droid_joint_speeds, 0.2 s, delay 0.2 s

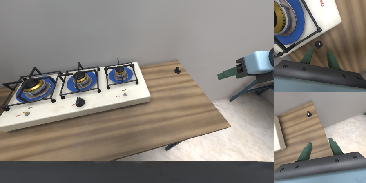R joints 123 76 -72 132 -98 87 51, 461 -324 177, 49 4 -87, 8 -100 0, 56. L joints 101 89 -65 96 -89 98 -113, 406 577 86, -2 -1 -100, -87 49 1, 44. Torso joints 375. Base. Head 0 52. Camera 201 0 419, 62 0 -79, 0 -100 0

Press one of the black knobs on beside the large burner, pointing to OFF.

[0.00, 0.00, 0.00, 0.00, 0.00, 0.00, 0.00, 0.49, -0.05, 0.01, -0.03, 0.01, -0.01, -0.07, -0.08, 0.60, 0.000, 0.000, 0.000, 0.00, 0.00, 0.00]
